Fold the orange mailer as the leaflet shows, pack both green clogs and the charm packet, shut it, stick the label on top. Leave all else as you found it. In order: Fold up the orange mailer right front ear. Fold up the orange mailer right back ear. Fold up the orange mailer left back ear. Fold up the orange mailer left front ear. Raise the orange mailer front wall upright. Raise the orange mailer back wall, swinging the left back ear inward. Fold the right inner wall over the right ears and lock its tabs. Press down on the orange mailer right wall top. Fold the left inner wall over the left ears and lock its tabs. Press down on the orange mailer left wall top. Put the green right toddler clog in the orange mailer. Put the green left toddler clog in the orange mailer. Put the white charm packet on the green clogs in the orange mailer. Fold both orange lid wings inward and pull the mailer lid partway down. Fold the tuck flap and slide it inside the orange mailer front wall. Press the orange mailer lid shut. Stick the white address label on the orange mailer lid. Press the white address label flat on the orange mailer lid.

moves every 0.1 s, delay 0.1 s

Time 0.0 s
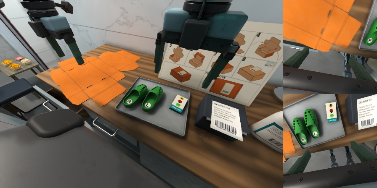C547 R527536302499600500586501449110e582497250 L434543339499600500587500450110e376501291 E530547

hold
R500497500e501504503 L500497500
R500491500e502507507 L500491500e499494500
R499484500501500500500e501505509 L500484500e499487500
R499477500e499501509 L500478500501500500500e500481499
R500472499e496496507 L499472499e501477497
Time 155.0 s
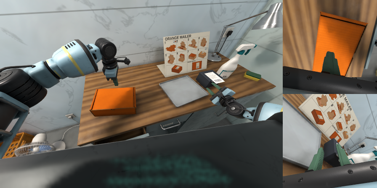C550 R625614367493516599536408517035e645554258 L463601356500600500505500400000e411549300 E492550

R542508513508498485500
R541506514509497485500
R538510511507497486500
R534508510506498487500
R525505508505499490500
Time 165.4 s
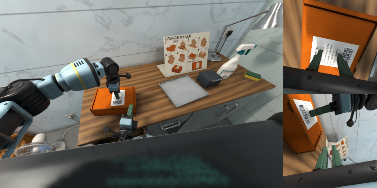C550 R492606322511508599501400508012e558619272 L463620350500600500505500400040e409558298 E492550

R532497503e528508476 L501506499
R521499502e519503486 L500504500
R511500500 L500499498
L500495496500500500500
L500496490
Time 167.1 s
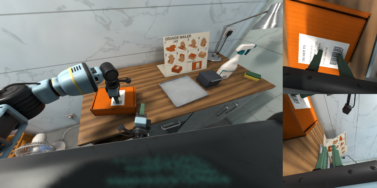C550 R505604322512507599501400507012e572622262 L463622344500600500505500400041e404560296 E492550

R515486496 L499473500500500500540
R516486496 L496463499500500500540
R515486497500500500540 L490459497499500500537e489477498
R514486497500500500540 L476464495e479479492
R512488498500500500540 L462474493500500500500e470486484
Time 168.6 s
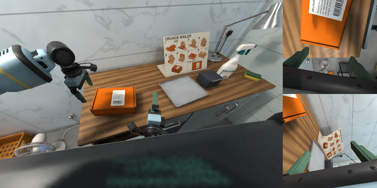C550 R517592319512507599501400507110e580622261 L429596337500600500505500400110e378547279 E492550

hold
hold
hold
hold
hold
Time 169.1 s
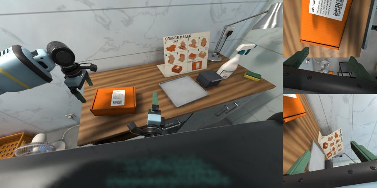C550 R517592319512507599501400507110e580622261 L429596337500600500506500400110e378547279 E492550

hold
hold
hold
hold
hold
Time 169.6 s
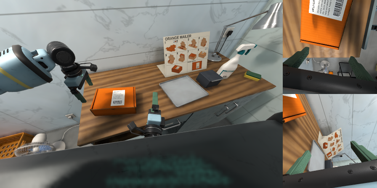C550 R517592319512507599501400507110e580622261 L429596337500600500506500400110e378547279 E492550

done
